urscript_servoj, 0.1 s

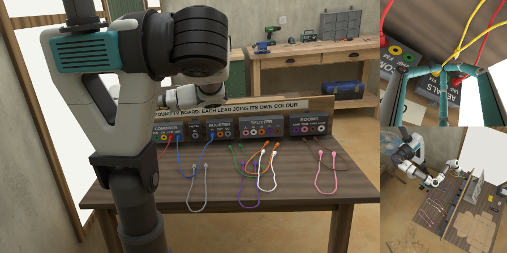R joints 60 -4 -100 90 29 -80 -1, 525 269 85, 48 16 -86, -25 97 3, 5, tips 0 -10 198, 8 4 197, -7 4 197. Torso joints 482. Base. Camera -497 -338 616, 87 29 -40, 27 -96 -11
servoj([1.0510, -0.0782, -1.7386, 1.5638, 0.5092, -1.3910, -0.0226])
rq_move(248)
set_thumb([0.000, -0.010, 0.198])
set_index([0.008, 0.004, 0.197])
set_middle([-0.007, 0.004, 0.197])
set_torso([0.482])
set_base([0.000, 0.000, 0.0000])

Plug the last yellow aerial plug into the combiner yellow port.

servoj([0.9810, 0.0018, -1.7204, 1.7509, 0.3961, -1.4508, 0.1824])
rq_move(232)
set_thumb([0.000, -0.015, 0.200])
set_index([0.012, 0.007, 0.199])
set_middle([-0.012, 0.008, 0.199])
set_base([0.000, 0.000, -0.0001])
